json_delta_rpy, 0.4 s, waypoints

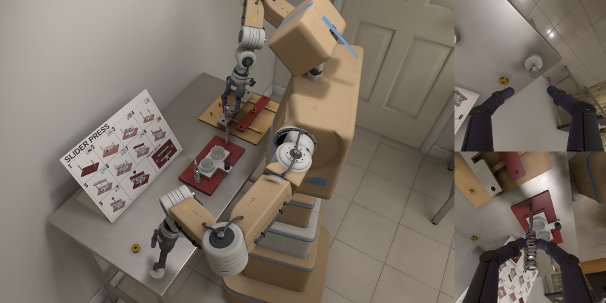R 307 -90 194, 20 24 -95, -76 65 1, 14, tips 0 -15 146, 0 16 146. L 367 488 97, 37 20 -91, -49 87 0, 56, tips 0 37 146, 0 -36 147. Base. Camera 3 922 1200, 19 -62 -76, -96 -29 0

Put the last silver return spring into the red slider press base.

{"right": {"position": {"x": -0.4, "y": 0.8, "z": -96.6}, "rotation": {"roll": -0.4, "pitch": -0.1, "yaw": 0.0}, "grip": 0.00, "thumb": {"thumb_x": 0.0, "thumb_y": 8.5, "thumb_z": -3.1}, "index": {"index_x": 0.0, "index_y": -12.0, "index_z": -4.5}}, "left": {"position": {"x": -0.1, "y": 0.1, "z": 0.0}, "thumb": {"thumb_x": 0.0, "thumb_y": 0.7, "thumb_z": 0.2}, "index": {"index_x": 0.0, "index_y": -0.4, "index_z": 0.0}}}
